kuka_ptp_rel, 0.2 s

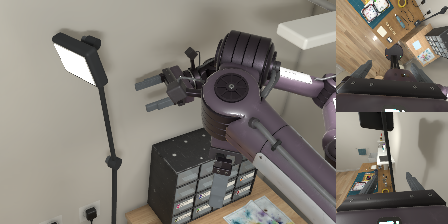R joints 73 91 -59 110 -26 16 -93, 594 -316 1442, 81 54 -23, 57 -82 9, 80. L joints 170 20 -139 82 60 115 -83, 363 95 1613, 0 0 -100, 0 -100 0, 110. Torso joints 931. Camera 373 618 2097, 13 -80 -59, -97 -22 8

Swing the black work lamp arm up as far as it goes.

R: PTP_REL {A1 -0.02, A2 -0.07, A3 0.03, A4 0.11, A5 -0.06, A6 -0.16, A7 0.03}
L: PTP_REL {A1 -0.12, A2 0.03, A3 -0.12, A4 -0.09, A5 0.11, A6 0.04, A7 -0.04}
